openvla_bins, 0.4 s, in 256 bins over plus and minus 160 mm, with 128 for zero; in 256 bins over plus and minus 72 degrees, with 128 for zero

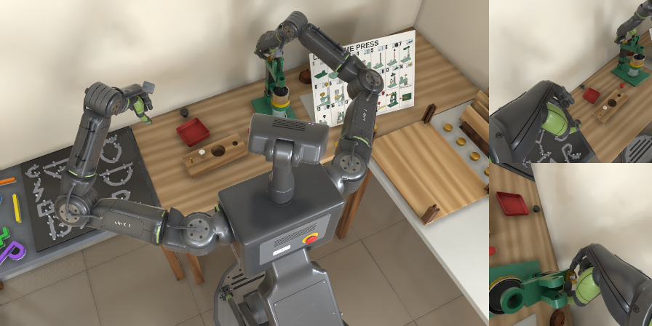R 91 -373 1531, 17 42 89, -90 -31 31, 15, tips 17 22 107, 18 61 108, 6 44 66, -10 42 58, -22 41 53. L -271 -139 1183, 28 50 82, 15 82 -55, 35, tips 16 -21 125, 21 -72 125, 5 -72 125, -13 -72 122, -27 -75 109. Base. Camera 1309, -3 -56 -83

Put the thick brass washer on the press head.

127 128 128 128 128 128 62 128 123 129 127 138 129 128 128 128 128 128 128 128 128 128 128 128 128 128 128 128 95 128 128 128 128 128 128 128 128 128 128 128 128 128 128 128 128 128 128
